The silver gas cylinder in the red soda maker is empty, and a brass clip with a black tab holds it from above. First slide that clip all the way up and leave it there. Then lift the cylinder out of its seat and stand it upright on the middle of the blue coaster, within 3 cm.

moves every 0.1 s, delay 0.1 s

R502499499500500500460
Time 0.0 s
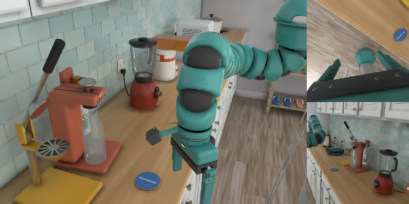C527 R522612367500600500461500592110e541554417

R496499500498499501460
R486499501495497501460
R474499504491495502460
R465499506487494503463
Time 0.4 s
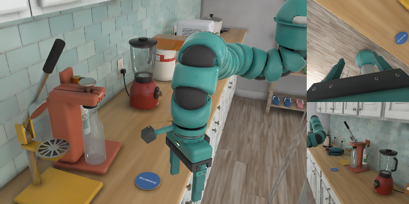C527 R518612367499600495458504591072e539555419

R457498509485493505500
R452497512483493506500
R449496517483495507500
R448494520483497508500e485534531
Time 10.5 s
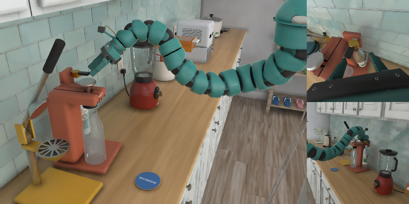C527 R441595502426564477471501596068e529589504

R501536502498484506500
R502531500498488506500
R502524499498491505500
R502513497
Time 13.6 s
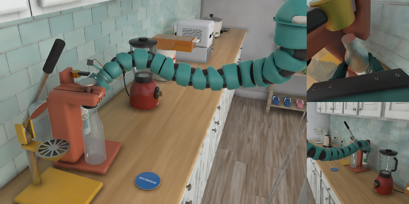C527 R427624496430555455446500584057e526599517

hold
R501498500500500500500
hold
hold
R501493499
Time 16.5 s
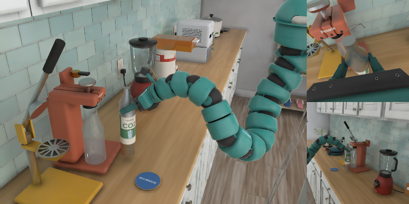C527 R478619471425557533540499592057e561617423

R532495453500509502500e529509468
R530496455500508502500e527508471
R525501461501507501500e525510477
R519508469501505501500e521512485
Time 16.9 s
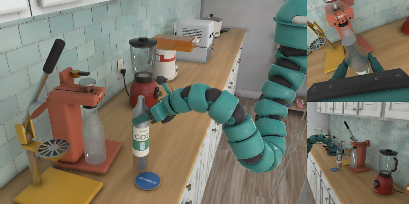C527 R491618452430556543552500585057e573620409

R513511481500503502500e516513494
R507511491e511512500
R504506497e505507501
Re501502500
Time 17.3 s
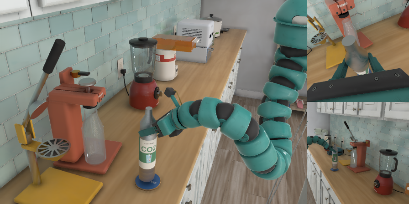C527 R496624443431556547557500582057e580625406

R503497498
hold
hold
R502497499
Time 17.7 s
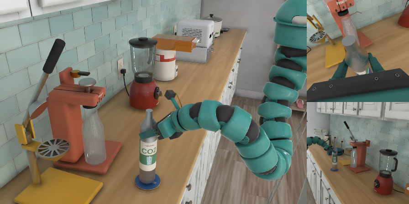C527 R497625443432556547557500582057e581626406

R502499499
R502501499501501501500
R502502499
R502502499
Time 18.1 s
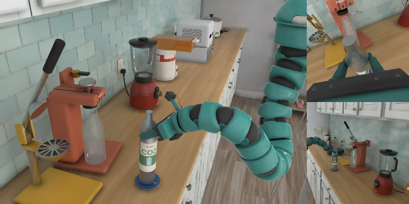C527 R496626443432556548557500582057e581627406

R502502499
R502504499
R502497499
hold
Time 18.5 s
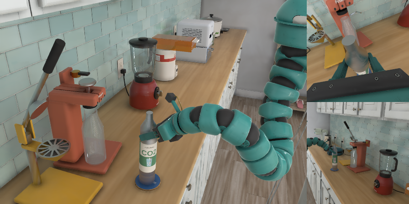C527 R497627443431554548557500582057e581628407

hold
hold
hold
hold
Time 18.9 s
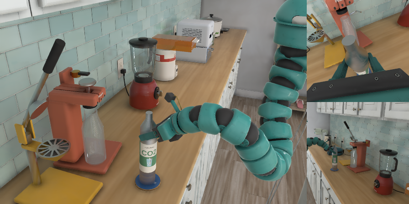C527 R496627443432556548557500582057e581628407

R501499499500500500535
hold
hold
hold
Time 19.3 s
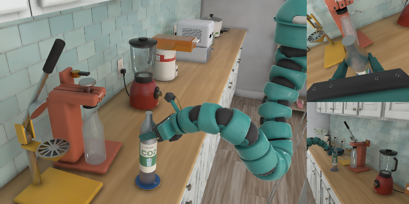C527 R496627443432556548557500582057e581628407

hold
hold
hold
hold
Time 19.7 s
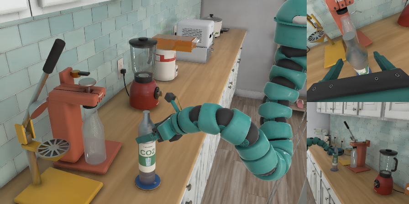C527 R496627443432556548557500582092e581628407

hold
hold
hold
R508496495
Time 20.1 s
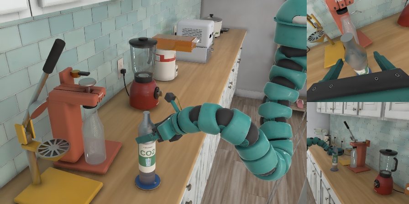C527 R496627443432556548557500582092e581628407

R516493490
R526490483e522494486
R532488478e532488480
R536486475e535486479
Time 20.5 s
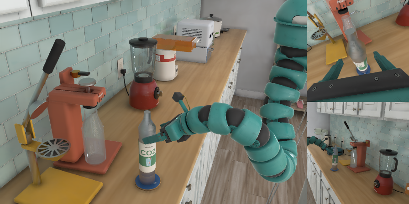C527 R504624438432556547557500582092e586627404

R537486476e538484480
R532488480e532487484
R524491484e521493489
R513495492e509498495
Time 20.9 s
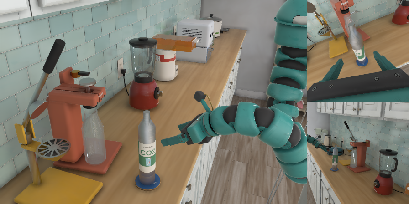C527 R517619429432556547557500582092e601621395

R505498497e503499498
R502499500
hold
hold
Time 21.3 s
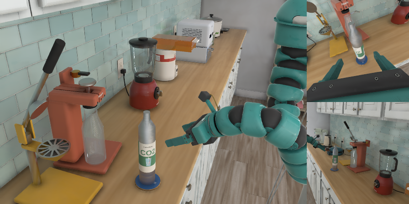C527 R519618427432556548557500582092e603620394

hold
hold
hold
hold
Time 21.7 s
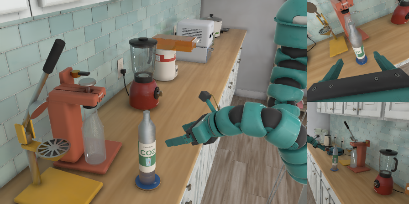C527 R519618427432556548557500582092e603620394

hold
hold
hold
hold
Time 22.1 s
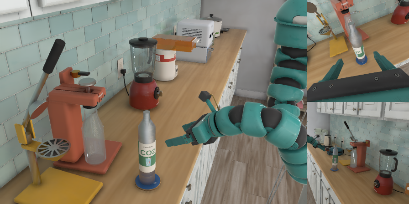C527 R519618427432556548557500582092e603620394

done
